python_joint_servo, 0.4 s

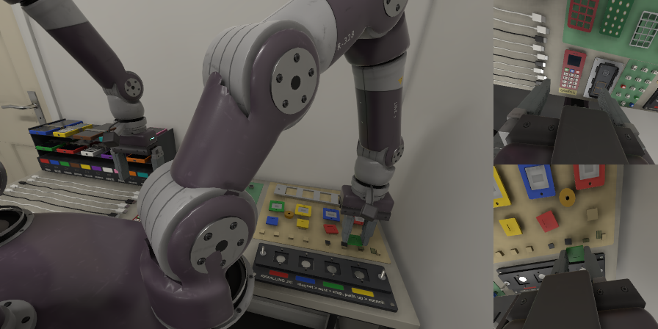R joints 43 30 16 106 1 27 -43, 337 -445 50, 1 0 -100, -2 -100 0, 32. L joints -19 3 20 121 0 35 19, 332 92 144, 0 0 -100, 0 -100 0, 94. Torso joints 657. Base. Camera -127 -286 438, 88 19 -44, 22 -98 1
right.servo_j([0.750, 0.530, 0.281, 1.854, 0.010, 0.468, -0.743])
right.gripper.move(0.032)
left.servo_j([-0.340, 0.054, 0.353, 2.120, 0.000, 0.616, 0.340])
left.gripper.move(0.094)
torso.move(0.657)
base.move(0.000, 0.000, 0.000)

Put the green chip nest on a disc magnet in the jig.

right.servo_j([0.784, 0.363, 0.401, 2.122, 0.013, 0.257, -0.773])
right.gripper.move(0.028)
left.servo_j([-0.341, 0.055, 0.353, 2.118, 0.000, 0.616, 0.341])
